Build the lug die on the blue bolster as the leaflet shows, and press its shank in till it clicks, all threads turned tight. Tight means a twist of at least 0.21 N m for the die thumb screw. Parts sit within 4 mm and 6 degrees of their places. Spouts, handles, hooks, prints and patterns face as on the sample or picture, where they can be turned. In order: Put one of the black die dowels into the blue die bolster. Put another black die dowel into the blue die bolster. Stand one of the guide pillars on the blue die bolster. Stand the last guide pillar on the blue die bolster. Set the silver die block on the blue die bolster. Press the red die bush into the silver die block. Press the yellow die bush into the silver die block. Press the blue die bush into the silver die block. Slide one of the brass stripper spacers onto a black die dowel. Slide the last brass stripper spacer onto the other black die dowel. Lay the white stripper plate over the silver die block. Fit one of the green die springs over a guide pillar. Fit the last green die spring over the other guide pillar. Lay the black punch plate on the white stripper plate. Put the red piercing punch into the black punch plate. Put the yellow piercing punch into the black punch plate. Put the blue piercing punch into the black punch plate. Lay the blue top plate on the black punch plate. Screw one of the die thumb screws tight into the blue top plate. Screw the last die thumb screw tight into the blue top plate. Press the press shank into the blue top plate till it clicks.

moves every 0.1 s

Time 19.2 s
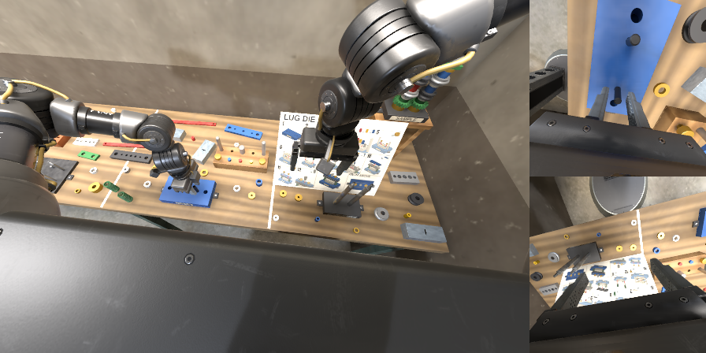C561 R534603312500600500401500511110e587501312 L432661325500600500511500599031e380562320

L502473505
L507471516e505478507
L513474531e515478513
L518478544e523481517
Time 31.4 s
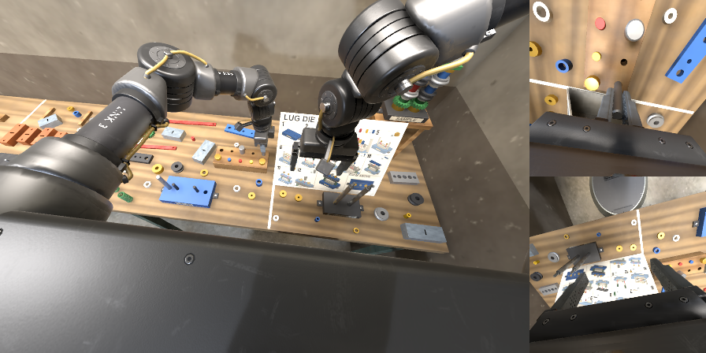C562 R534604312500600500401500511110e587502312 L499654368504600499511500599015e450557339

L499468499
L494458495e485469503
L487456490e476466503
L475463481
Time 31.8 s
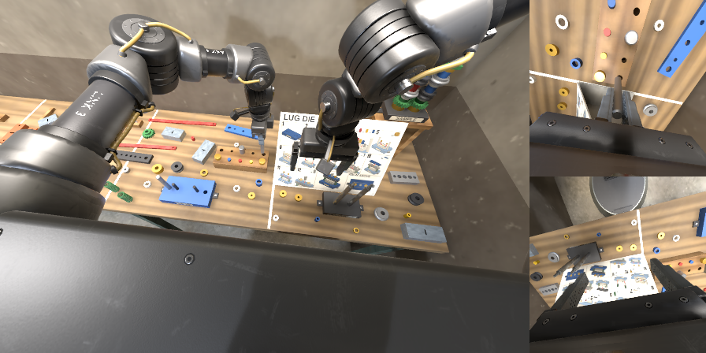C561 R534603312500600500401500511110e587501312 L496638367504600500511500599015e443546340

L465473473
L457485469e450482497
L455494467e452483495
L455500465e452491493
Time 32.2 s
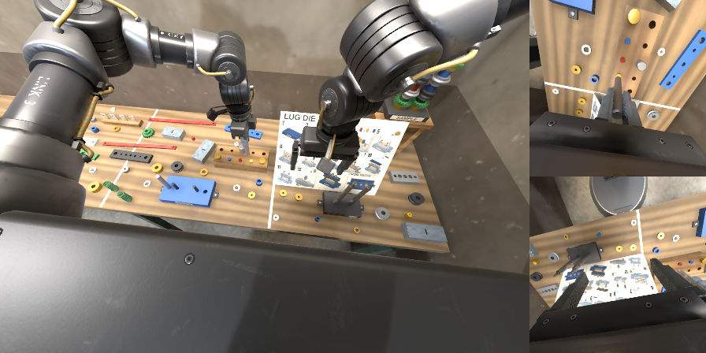C562 R534603312500600500401500511110e587501312 L481631355504600500511499599015e424538339

L455501465e452497490
L454503465e452501488
L455501465e455500486
L455502466e456501484
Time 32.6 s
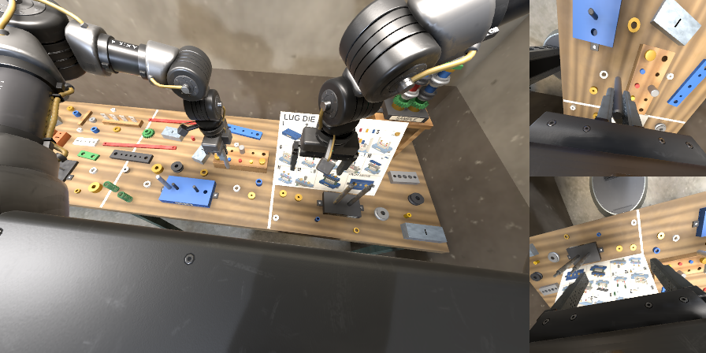C561 R534603312500600500401500511110e587501312 L462632340504600500511500599015e405538334

L456506466e456505482
L458513468e460512481
L462521471e465517482
L472528479e474525486
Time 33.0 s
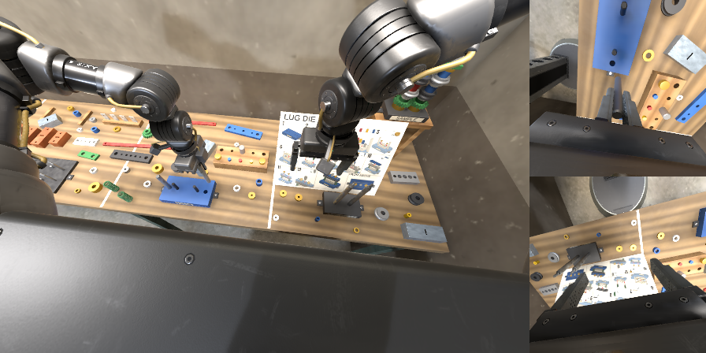C561 R534603312500600500401500511110e587501312 L447636329504600500511500599015e388542327

L483530487
L493526494
L498517499
L500508500
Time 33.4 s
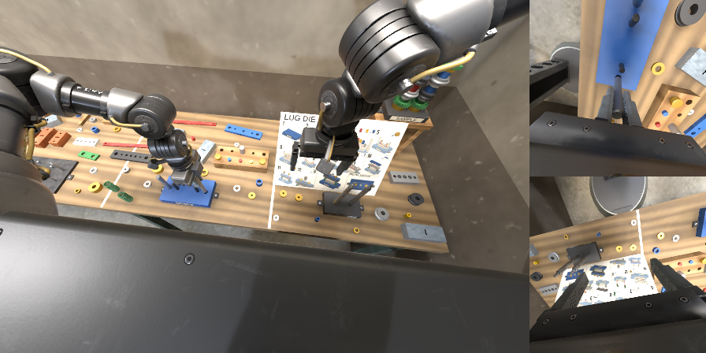C561 R534603312500600500401500511110e587501312 L441647324504600499511500599015e384551324

hold
hold
hold
hold
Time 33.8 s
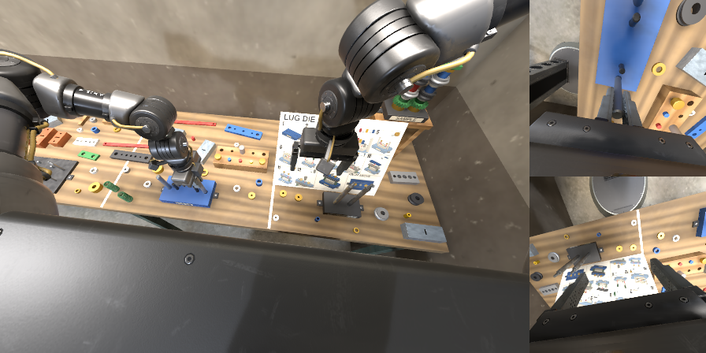C561 R534603312500600500401500511110e587501312 L440648324504600500511500599015e384552324

L501500500
L501501500
L501502500
L500503500
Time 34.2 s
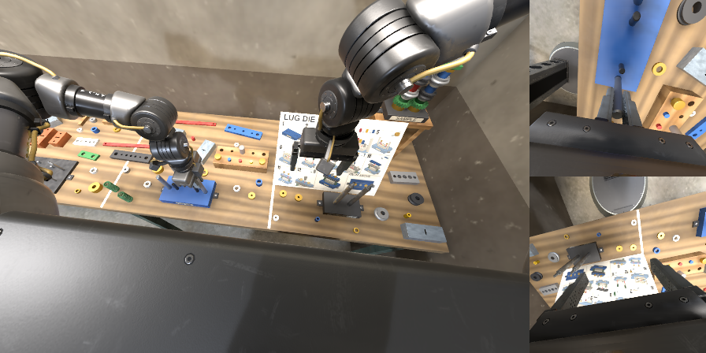C561 R534603312500600500401500511110e587501312 L441649324504600500511500599015e384552324

L500506500
L500508500
L500511500
L500515500
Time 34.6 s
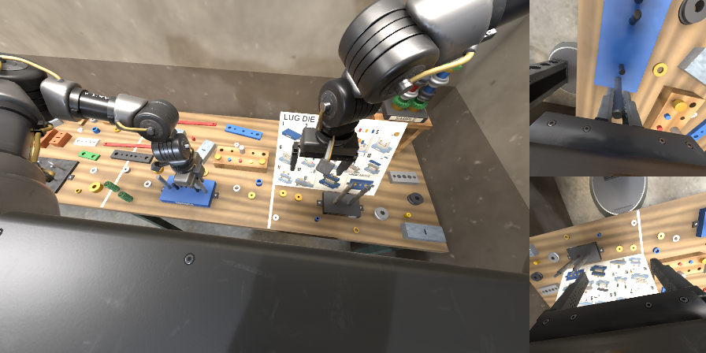C561 R534603312500600500401500511110e586502313 L440651325503600500511500599015e384554325

L500518500
L499521500
L499524500
L499524500
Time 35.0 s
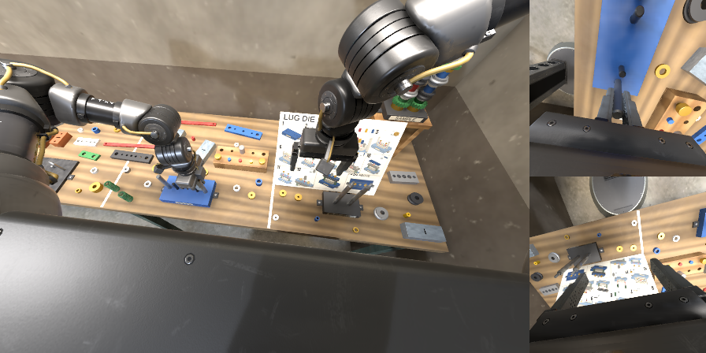C561 R534604312500600500401500511110e586502313 L440655325503600500511500599015e384557325

L499522500
L500518500
hold
hold
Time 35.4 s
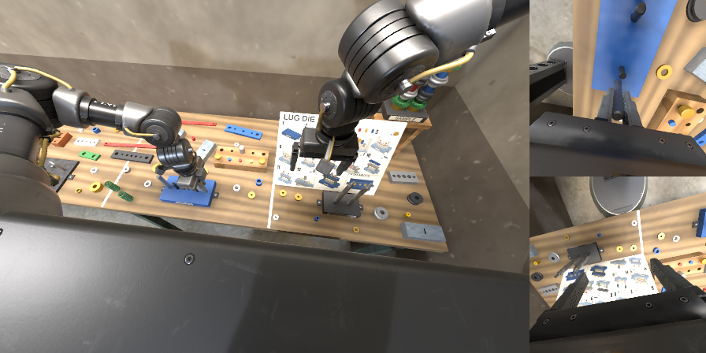C561 R534603312500600500401500511110e586502314 L440657325504600500511500599015e384558326

L499512500
L499508500
L499504500
L499501500
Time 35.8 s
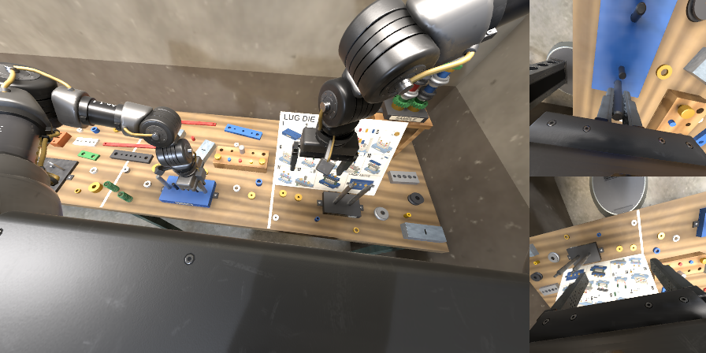C561 R534603312500600500401500511110e587501312 L440656324504600500511500599015e384558324

L499500500
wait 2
L500500500500500500540
L500500500500500500540
L500500500500500500540
L499500500500500500540
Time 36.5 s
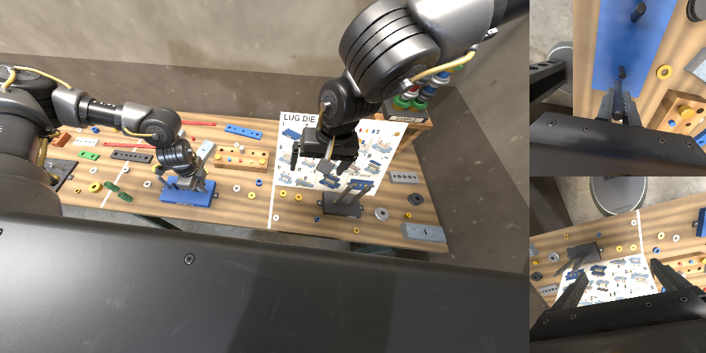C561 R534603312500600500401500511110e587501312 L441656324504600500511500599015e384558324

L499500500500500500540
L499500500500500500540
L500500500500500500540
L500500500500500500532
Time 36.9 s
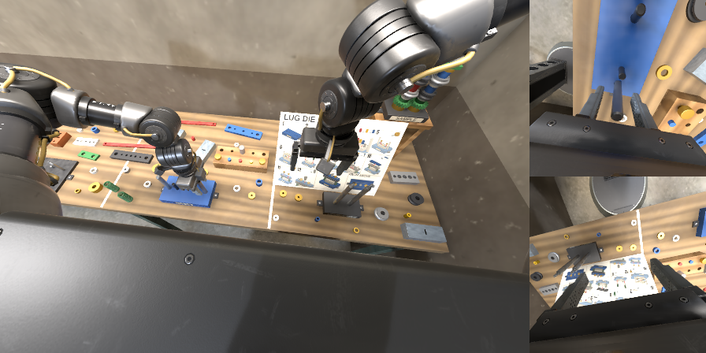C561 R534603312500600500401500511110e587501312 L441656324504600500511500599055e384558324

hold
hold
L500497499
L500492499
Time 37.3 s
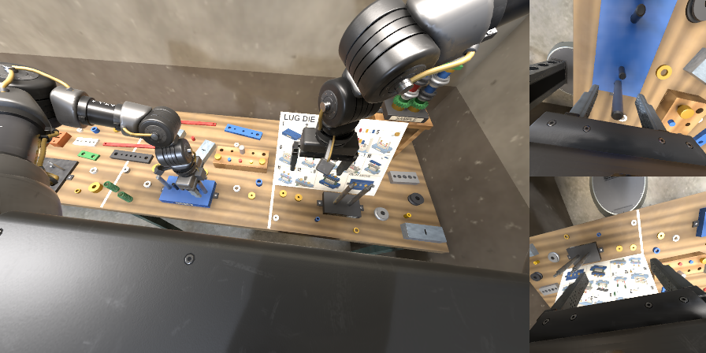C561 R534603312500600500401500511110e587501312 L440656324504600500511500599066e384558324

L500482500
L501471500
L500460501e498468500
L498451504
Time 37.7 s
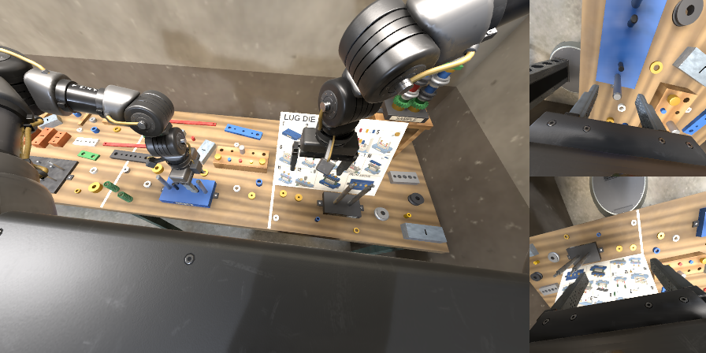C561 R534603312500600500401500511110e587501312 L440642324504600500511500599066e383550324

L494446508
L490446512
L487447516e489454484
L486449518e492455483
